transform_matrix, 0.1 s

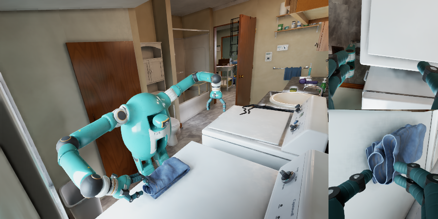R 417 -372 57, 4 77 -64, 3 64 77, 32, tips 0 -25 145, 12 24 147, -12 24 147. L 345 407 165, -1 1 -100, 99 13 0, 106, tips 0 62 146, 12 -61 147, -12 -61 147. Base. Camera 901 -611 598, -71 62 -34, 68 72 -11
right matrix: -0.999 0.032 0.038 0.417 0.050 0.642 0.765 -0.372 0.000 0.766 -0.642 0.057; gripper: 0.032; thumb: 0.000 -0.025 0.145; index: 0.012 0.024 0.147; middle: -0.012 0.024 0.147
left matrix: -0.135 0.991 -0.006 0.345 0.991 0.135 0.009 0.407 0.009 -0.005 -1.000 0.165; gripper: 0.106; thumb: 0.000 0.062 0.146; index: 0.012 -0.061 0.147; middle: -0.012 -0.061 0.147
base: 0.000 0.000 0.000

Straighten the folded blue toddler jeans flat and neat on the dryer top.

right matrix: -0.999 0.030 0.040 0.417 0.050 0.662 0.748 -0.382 -0.004 0.749 -0.662 0.060; index: 0.012 0.025 0.147; middle: -0.012 0.025 0.146
left matrix: -0.135 0.991 -0.006 0.345 0.991 0.135 0.009 0.408 0.009 -0.005 -1.000 0.165; index: 0.012 -0.060 0.147
